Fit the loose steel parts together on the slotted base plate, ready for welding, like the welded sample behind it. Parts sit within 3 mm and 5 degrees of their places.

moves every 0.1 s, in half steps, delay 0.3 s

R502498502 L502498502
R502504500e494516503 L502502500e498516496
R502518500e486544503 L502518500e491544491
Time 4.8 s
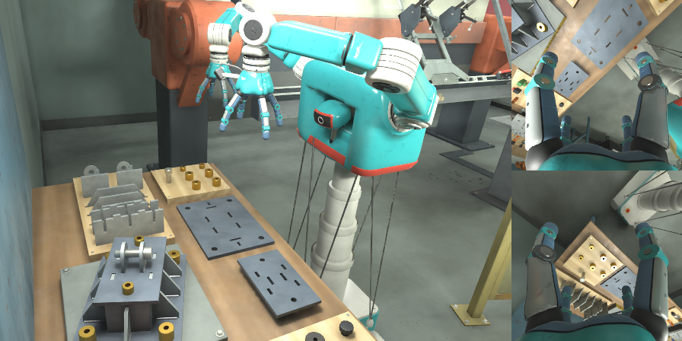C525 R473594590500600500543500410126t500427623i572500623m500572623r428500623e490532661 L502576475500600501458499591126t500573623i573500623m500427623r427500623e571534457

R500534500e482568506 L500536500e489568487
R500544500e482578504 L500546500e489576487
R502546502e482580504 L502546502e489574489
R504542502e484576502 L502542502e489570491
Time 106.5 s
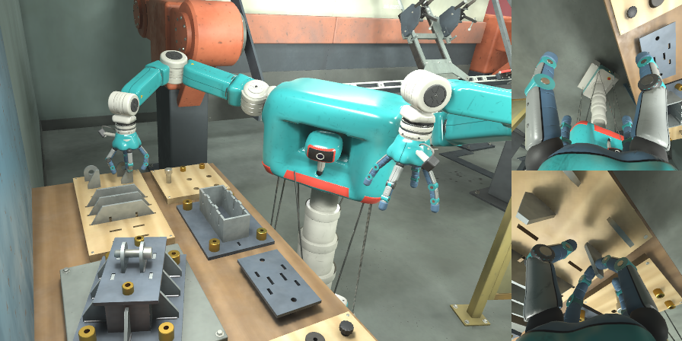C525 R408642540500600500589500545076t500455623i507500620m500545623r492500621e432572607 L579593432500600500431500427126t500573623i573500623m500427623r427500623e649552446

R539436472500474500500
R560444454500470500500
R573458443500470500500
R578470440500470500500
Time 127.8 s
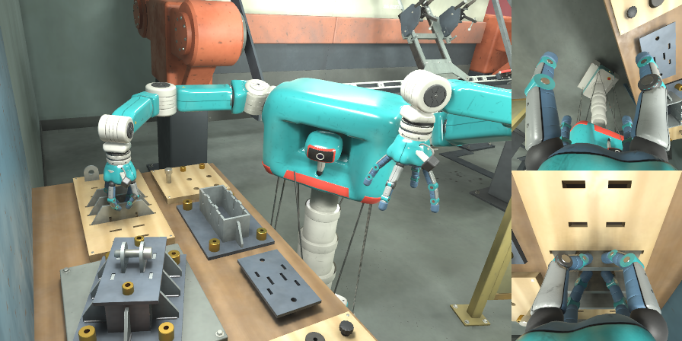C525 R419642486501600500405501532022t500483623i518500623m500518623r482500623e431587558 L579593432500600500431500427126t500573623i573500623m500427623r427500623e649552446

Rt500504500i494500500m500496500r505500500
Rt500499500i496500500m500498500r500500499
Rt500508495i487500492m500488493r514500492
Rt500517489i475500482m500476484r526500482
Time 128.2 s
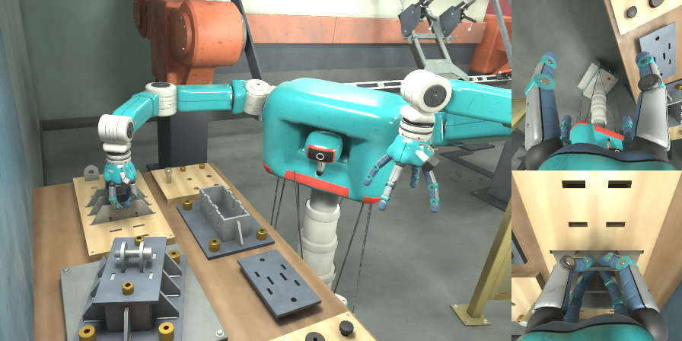C525 R419642486501600500405501532012t500488623i512500624m500514623r487500624e431587558 L579593432500600500431500427126t500573623i573500623m500427623r427500623e649552446

Rt500523484i469500473m500469475r533500474
Rt500521485m500471477r531500475
R502482502
R502458502t500519486
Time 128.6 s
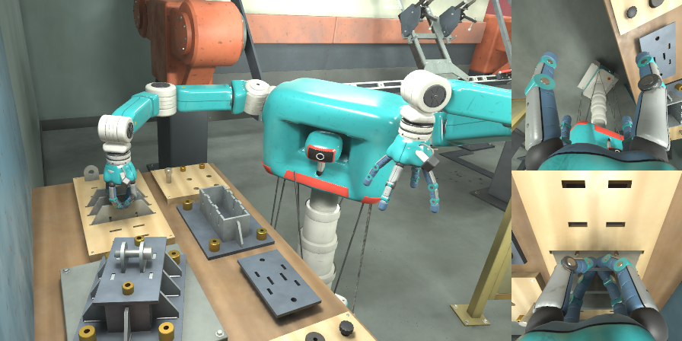C525 R419642486501600500405501532006t500491622i509500623m500511622r489500622e431587558 L579593432500600500431500427126t500573623i573500623m500427623r427500623e649552446

R504436500
R510424499
R526422499
R548426497
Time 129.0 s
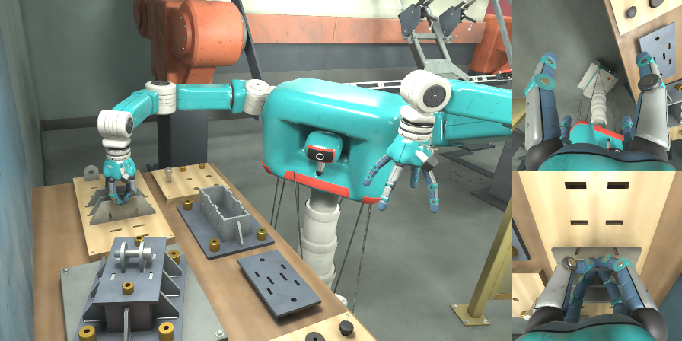C525 R419637486501600500405501532006t500492621i509500623m500511622r490500622e431586558 L578593432500600500431500427126t500573623i573500623m500427623r427500623e649552446

R570438495e506468495
R586454495e506472495
R592468495
R594476493
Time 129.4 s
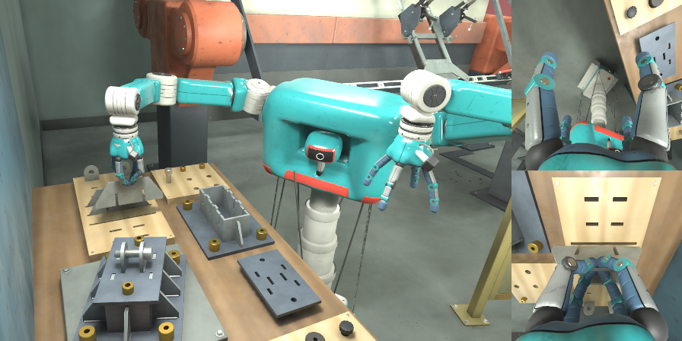C525 R426622485501600500405501532006t500492621i509500622m500511622r490500622e432579557 L579593432500600500431500427126t500573623i573500623m500427623r427500623e649552446

R596480493
R598482492
R598480492
R596480493
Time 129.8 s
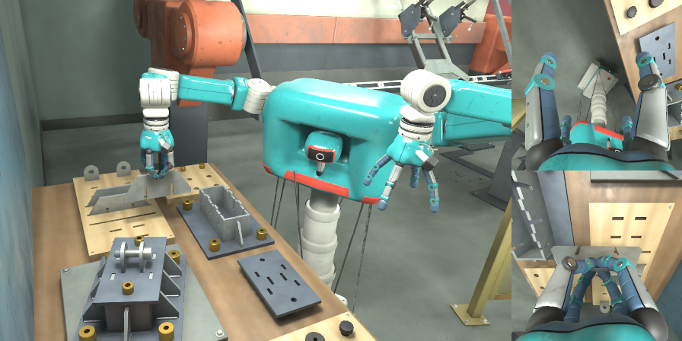C525 R447617484500600500405500532006t500492621i509500622m500511622r490500622e433575555 L579593432500600500431500427126t500573623i573500623m500427623r427500623e649552446

R596482493
R596482493
R596486493
R596492493
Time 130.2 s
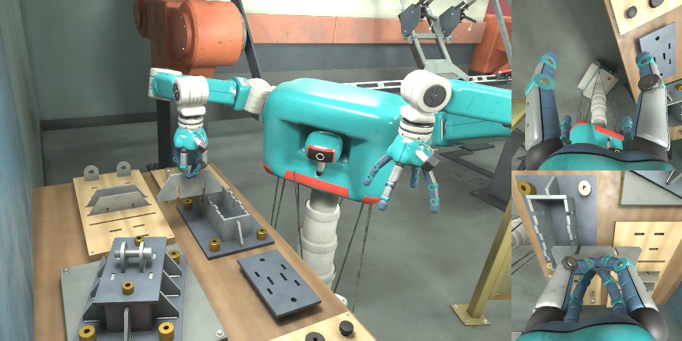C525 R468613482500600500405500532006t500492621i509500622m500511622r490500622e437573548 L579593432500600500431500427126t500573623i573500623m500427623r427500623e649552446

R580506494
R554522497
R528526499
R510518501
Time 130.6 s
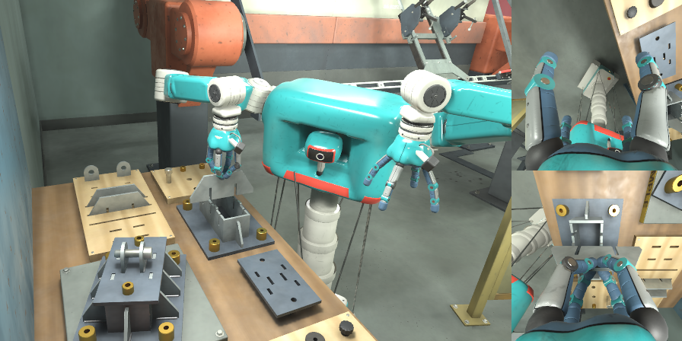C525 R489612480501600500405500531006t500492621i509500622m500511622r490500622e444572537 L579593432500600500431500427126t500573623i573500623m500427623r427500623e649552446

R502508502
R500500502
hold
hold
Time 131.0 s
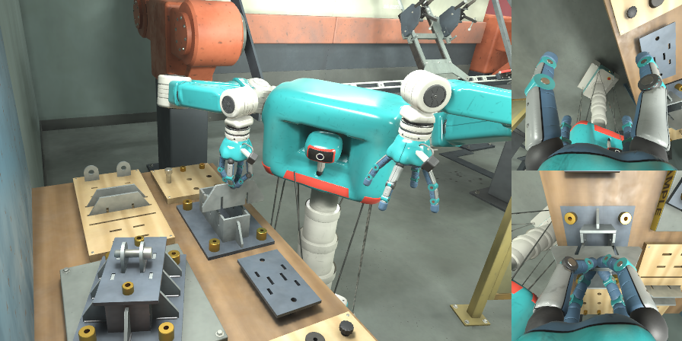C525 R494618479501600500405501532006t500492621i509500622m500511622r490500622e446574533 L579593432500600500431500427126t500573623i573500623m500427623r427500623e649552446

hold
R500500500502498502500
R500510500504498504500
R500520500
R500526500
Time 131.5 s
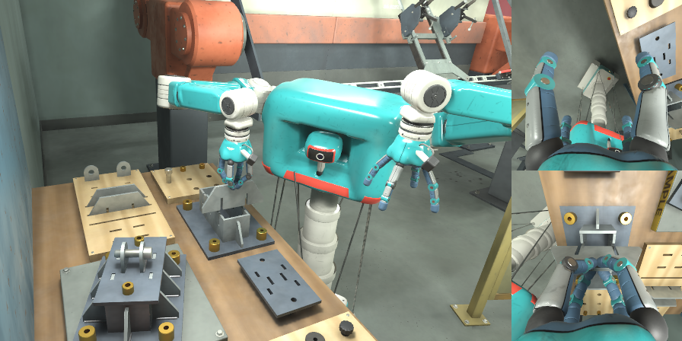C525 R494619479501600500405501531006t500492621i509500622m500511622r490500622e446575533 L579593432500600500431500427126t500573623i573500623m500427623r427500623e649552446

R500530502
R502528504
R502516502
R502506502
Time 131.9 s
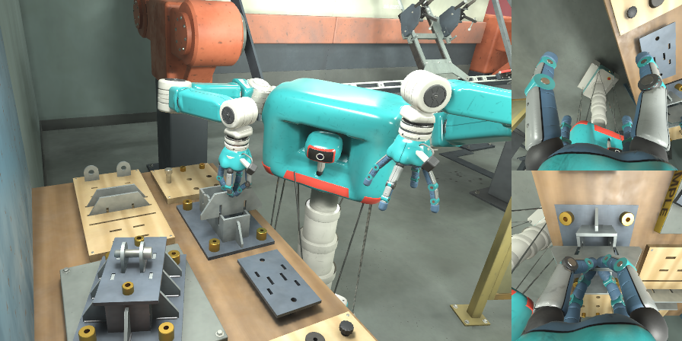C525 R494624479499600502405499531006t500492621i509500622m500511622r490500622e447577532 L579593432500600500431500427126t500573623i573500623m500427623r427500623e649552446

Rt500518487i470501474m499471477
R500496502
hold
hold
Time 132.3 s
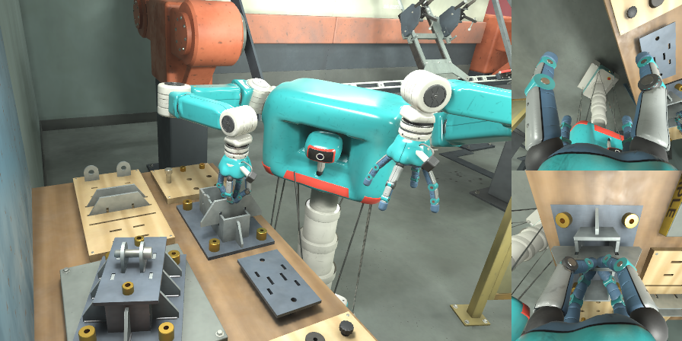C525 R494629479499600502405499531006t500492621i509500622m500511622r490500622e446580532 L579593432500600500431500427126t500573623i573500623m500427623r427500623e649552446

hold
R502496502498498500500
R502498504496498500500
R500502504
R500504502i470501473m499471476r530501476
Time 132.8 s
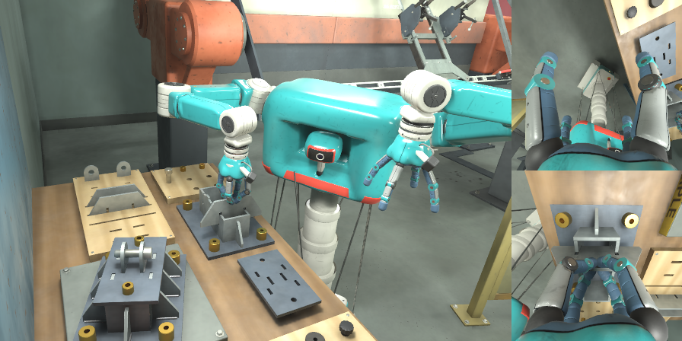C525 R494629479499600502405499531006t500492621i509500622m500511622r490500622e446580532 L579593432500600500431500427126t500573623i573500623m500427623r427500623e649552446

R502506502
R502506502
R502506502i470501473m499471476r530501476
R500506502i470501473m499471476r530501476
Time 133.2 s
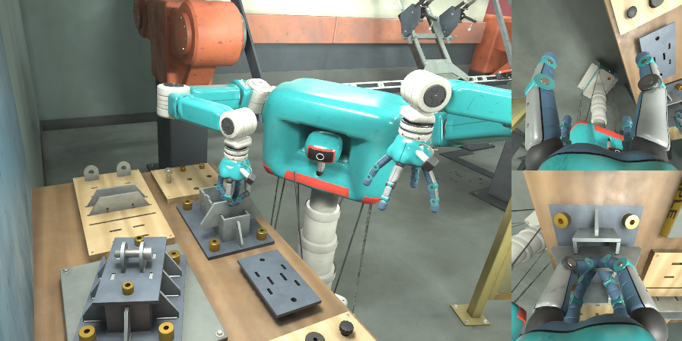C525 R493631479499600500405499530006t500492621i509500622m500511622r490500622e446581533 L579593432500600500431500427126t500573623i573500623m500427623r427500623e649552446

R500504502i470501473m499471476r530501476
R502504502i469501473m499471476r530501476
R502506502i469501473m499471476r530501476
R500506502i469501473m499471476r530501476
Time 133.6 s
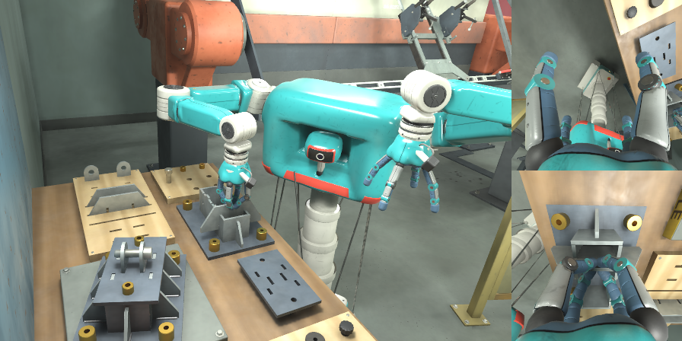C525 R494633479499600501405499530006t500492621i509500622m500511622r490500622e446582533 L579593432500600500431500427126t500573623i573500623m500427623r427500623e649552446

R500504502i469501473m499471476r530501476
R502506502i469501473m499471476r530501476
R502506502i469501473m499471476r530501476
R500506502i469501473m499471476r530501476
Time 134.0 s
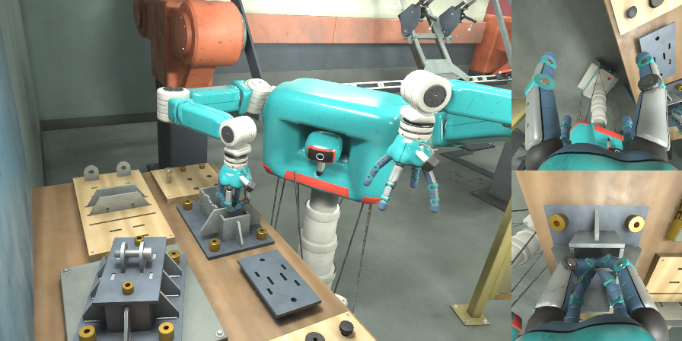C525 R494636479499600500405499530006t500492621i509500622m500511622r490500622e445584533 L579593432500600500431500427126t500573623i573500623m500427623r427500623e649552446

R500506502i469501473m499471476r530501476
R500504502i469501473m499470476r530501476
R500500502i469501473m499470476r530501476
R500498502i469501473m499470476r530501476
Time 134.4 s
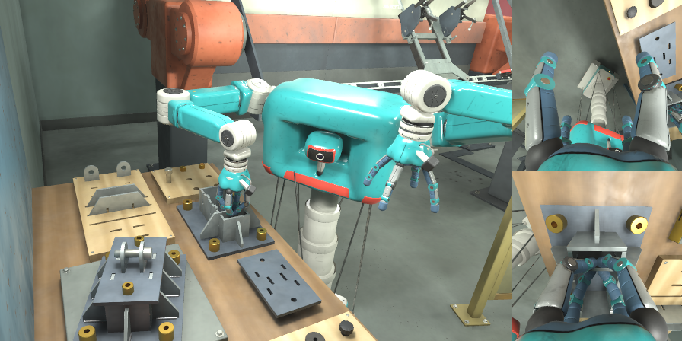C525 R494638479499600500405499530006t500492621i509500622m500511622r490500622e445585533 L579593432500600500431500427126t500573623i573500623m500427623r427500623e649552446

Rt499518488i469501473m499470476r530501476
Ri469501473m499471476r530501476
Ri469501473m498471476r530501476
Ri469501473m498470476r530501476
R500494502i469501473m498470476r530501476
Ri469501472m498470476r530501476
Ri469501472m498470476r530501476
Ri469501472m498470476r530501476
R500498502t500512492i478501484m499479486r521501486
Rt500503498i494500497m500495497r506500497
Rt500499500i501500500m500501500r499500500
Rt500498500i502500500m500502500r498500500
Rt500497500i503500500m500503500r497500500
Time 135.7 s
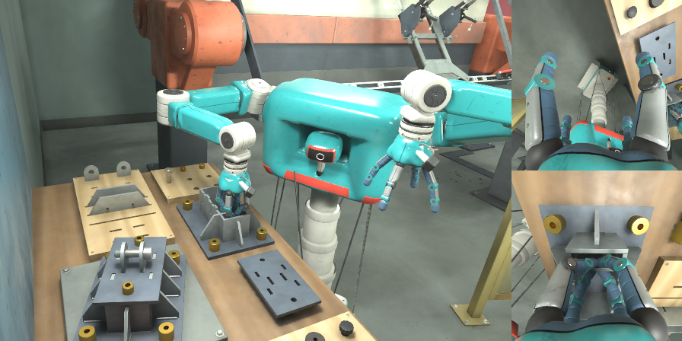C525 R493639479499600500405499530007t500491622i509500623m500511622r489500622e445586533 L579593432500600500431500427126t500573623i573500623m500427623r427500623e649552446

hold
Rm500502500
Ri501500500
R502492502m500499500
R502480502
R496466504
R479454508
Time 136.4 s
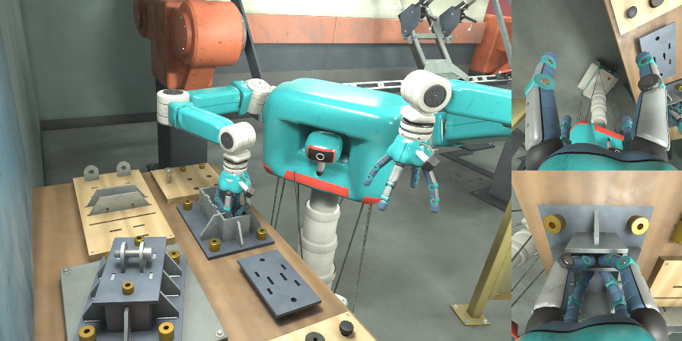C525 R493639479499600500405499530015t500487622i513500623m500515622r486500623e445586533 L579593432500600500431500427126t500573623i573500623m500427623r427500623e649552446

R455452512500500498500t500499500i502500500m500501500r499500500
R426466519t500498501i503500500
R404482526t500497501m500502501
R398492526500502500500r499500500
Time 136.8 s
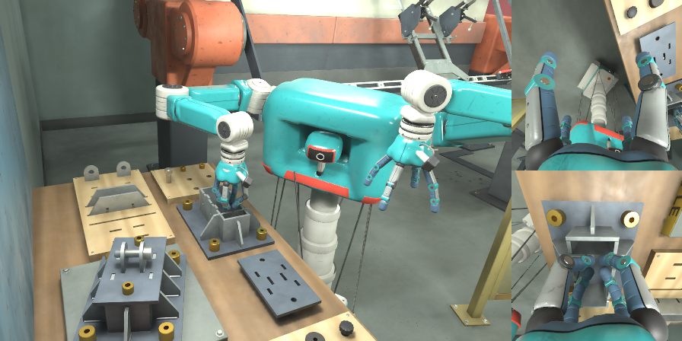C525 R490632480499600500405499530013t500487622i513500623m500514622r485500623e444582534 L579593432500600500431500427126t500573623i573500623m500427623r427500623e649552446

R398498524
R398500526
R396500526500500500500
R396500526
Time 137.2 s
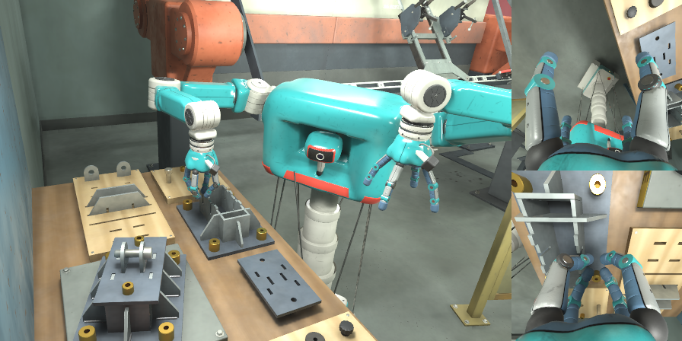C525 R469629485500600500405500531018t500484623i516500623m500516623r484500623e436580547 L579593432500600500431500427126t500573623i573500623m500427623r427500623e649552446

R396500524
R396500526
R396500526
R398502526
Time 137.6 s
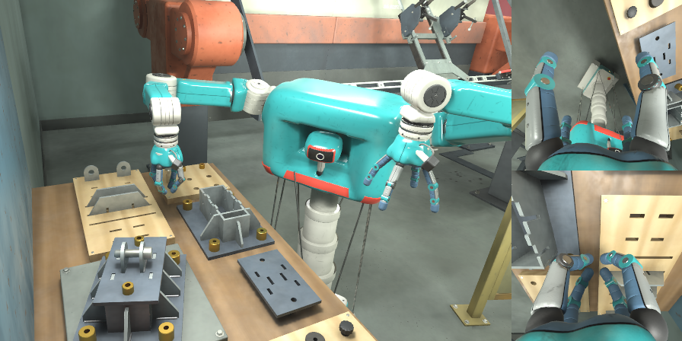C525 R446630490500600500405500531018t500484623i516500623m500516623r484500623e431580560 L579593432500600500431500427126t500573623i573500623m500427623r427500623e649552446

R404506524
R426514519500502500500
R451520513
R479516506
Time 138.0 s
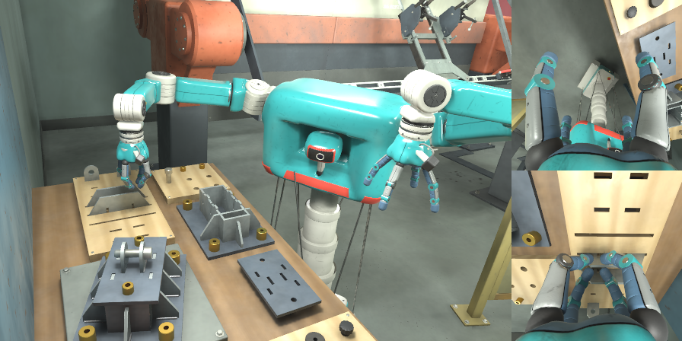C525 R425630495501600500405500531018t500484623i516500623m500516623r484500623e429581567 L579593432500600500431500427126t500573623i573500623m500427623r427500623e649552446

R496510502
R502504500
R502500500
hold
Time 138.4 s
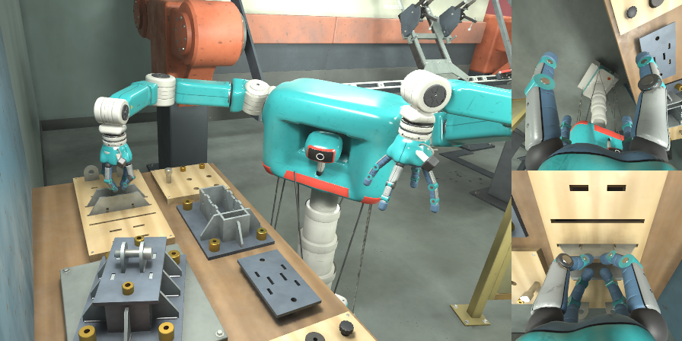C525 R413635497501600500405501532018t500484623i516500623m500516623r484500623e429583568 L579593432500600500431500427126t500573623i573500623m500427623r427500623e649552446

hold
R500508502t500496500i504500500m500504500r496500500
R498518502498500500500
R500522500i504500500m500504500
R500520500
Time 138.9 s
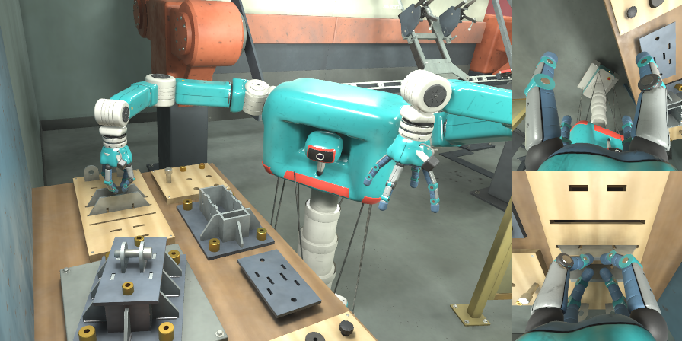C525 R413635497501600500405501531018t500484623i516500623m500516623r484500623e429583568 L579593432500600500431500427126t500573623i573500623m500427623r427500623e649552446

R500516502t500499500
R500510502
hold
hold
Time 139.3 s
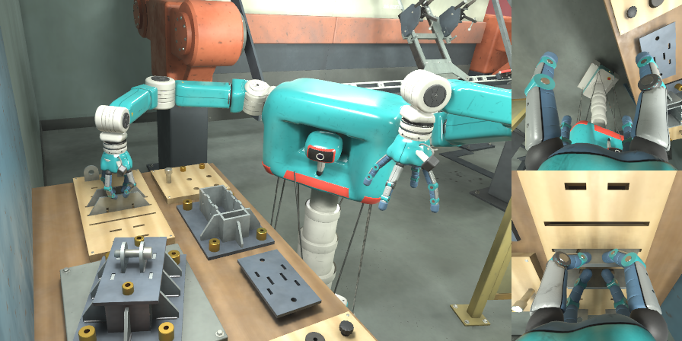C525 R413640497501600500405501532026t500480623i520500623m500520623r481500623e429585569 L579593432500600500431500427126t500573623i573500623m500427623r427500623e649552446

hold
Rt500505500i495500500m500495500r504500500
hold
Rt500505500m500495500r504500500
Rt500505500i495500500m500495500r504500500
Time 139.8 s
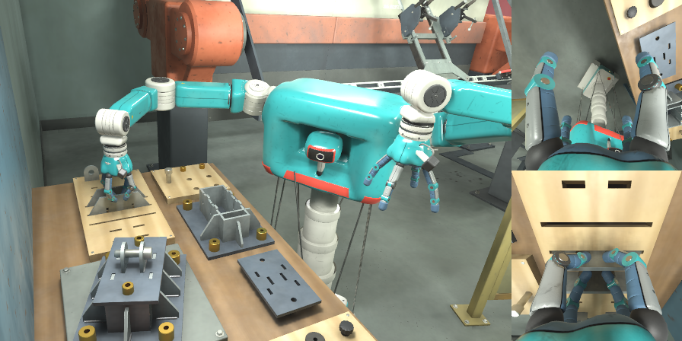C525 R413642497501600500405501532027t500480623i520500623m500520623r480500623e429586569 L579593432500600500431500427126t500573623i573500623m500427623r427500623e649552446

Rt500505500i495500500m500495500r504500500
Rt500505500i495500500m500495500r505500500
Rt500505500i495500500m500494500r505500500
Rt500500499i495500500m500499499r503500500
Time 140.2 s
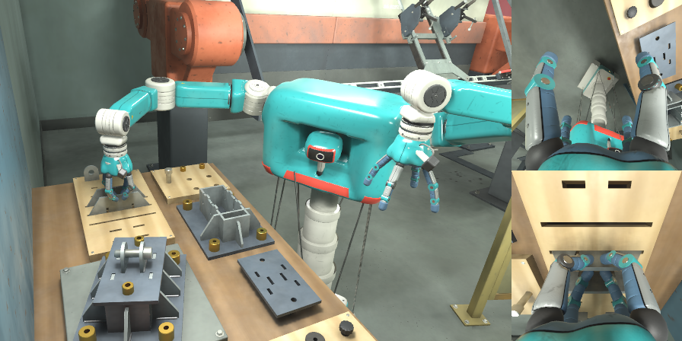C525 R413642497501600500405501532016t500486623i515500623m500515623r484500623e428586569 L579593432500600500431500427126t500573623i573500623m500427623r427500623e649552446

Rt500505497i493500496m500491495r507500496
Rt500514491i481500487m500479486r520500487
Rt500522485i471500476m500469476r529500477
Rt500523484i470500474m500468474r531500475
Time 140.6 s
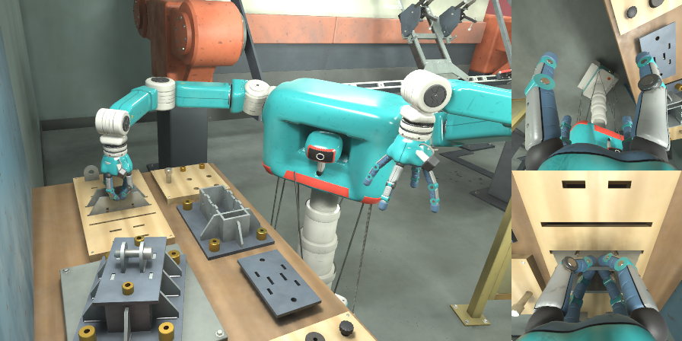C525 R413642497501600500405501532011t500489623i511500624m500513624r487500624e428586569 L579593432500600500431500427126t500573623i573500623m500427623r427500623e649552446

R502482502t500521485i470500476r530500476
R502458500
R504436500
R510424501
